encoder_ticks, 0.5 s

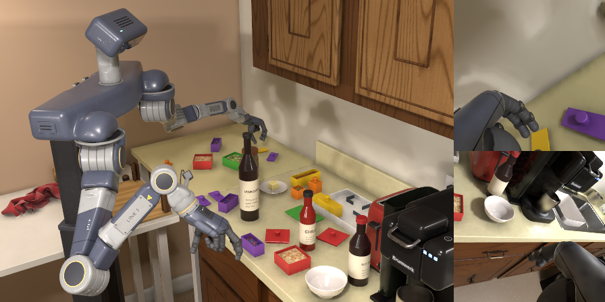R joints 81 42 -74 135 39 -98 26, 379 -254 200, 0 0 -100, 100 0 0, 96, tips 15 -12 123, 23 106 124, 6 106 125, -10 40 66, -22 39 60. L joints 95 64 -66 36 76 -38 -26, 311 824 74, 12 11 -99, -69 -71 -17, 22, tips 15 -28 124, 24 -66 125, 6 -65 125, -10 -40 66, -22 -39 59. Torso joints 723. Base. Camera 691 -1377 971, -21 90 -39, 98 21 -5
2973,2529,1207,3578,2487,931,2338,96,15,-12,123,23,106,124,6,106,125,-10,40,66,-22,39,60,3125,2776,1296,2458,2910,1615,1747,22,15,-28,124,24,-66,125,6,-65,125,-10,-40,66,-22,-39,59,723,0,0,2048

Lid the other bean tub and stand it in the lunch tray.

2974,2529,1207,3578,2487,931,2338,96,15,-12,123,23,106,124,6,106,125,-10,40,66,-21,39,60,3111,2779,1314,2394,2909,1649,1741,22,15,-28,124,24,-66,125,6,-65,125,-10,-40,65,-21,-39,59,723,0,0,2048
